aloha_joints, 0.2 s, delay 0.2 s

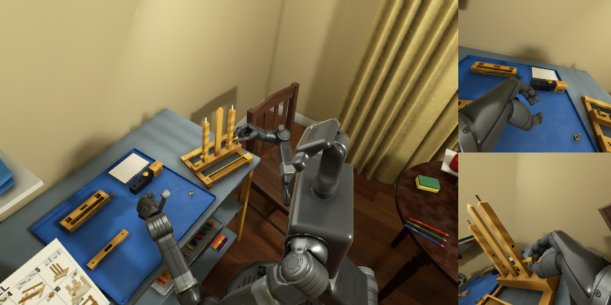R joints 8 8 68 100 93 -83 -4, 366 -466 92, 63 76 -15, 75 -56 34, 5, tips 14 37 124, 23 57 125, 6 56 125, -10 42 56, -22 42 50. L joints 49 22 -40 94 54 -56 55, 568 -13 107, -7 -77 -64, -100 9 0, 24, tips 15 -27 124, 24 -66 125, 6 -66 125, -10 -40 66, -21 -39 60. Torso joints 244. Base. Camera 186 641 1137, 13 -68 -72, -96 -26 7
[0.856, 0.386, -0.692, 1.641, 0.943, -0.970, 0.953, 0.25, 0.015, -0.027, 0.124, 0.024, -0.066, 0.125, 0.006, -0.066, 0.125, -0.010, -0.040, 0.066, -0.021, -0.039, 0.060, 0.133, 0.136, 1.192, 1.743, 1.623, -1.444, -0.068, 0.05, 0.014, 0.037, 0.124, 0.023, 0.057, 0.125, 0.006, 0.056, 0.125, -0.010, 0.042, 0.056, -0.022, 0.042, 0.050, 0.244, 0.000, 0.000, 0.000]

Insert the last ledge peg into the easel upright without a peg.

[0.856, 0.386, -0.692, 1.641, 0.943, -0.970, 0.953, 0.25, 0.015, -0.028, 0.124, 0.024, -0.066, 0.125, 0.006, -0.066, 0.125, -0.010, -0.040, 0.066, -0.021, -0.039, 0.060, 0.139, 0.111, 1.171, 1.767, 1.604, -1.427, -0.065, 0.00, 0.017, 0.049, 0.121, 0.021, 0.048, 0.122, 0.006, 0.052, 0.124, -0.010, 0.042, 0.056, -0.022, 0.042, 0.050, 0.244, 0.000, 0.000, 0.000]
